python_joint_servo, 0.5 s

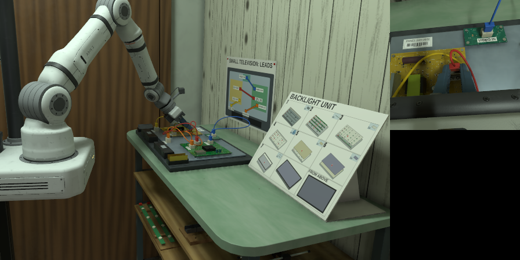R joints -51 41 107 79 -26 132, 539 434 61, 67 15 -73, 21 -98 0, 17. Torso joints 524. Base. Camera 330 -1092 426, 15 96 -24, 99 -15 2
arm.servo_j([-0.883, 0.723, 1.868, 1.387, -0.449, 2.298])
arm.gripper.move(0.017)
torso.move(0.524)
base.move(0.000, 0.000, 0.000)

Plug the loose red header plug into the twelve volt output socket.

arm.servo_j([-0.884, 0.742, 1.862, 1.356, -0.459, 2.332])
arm.gripper.move(0.000)
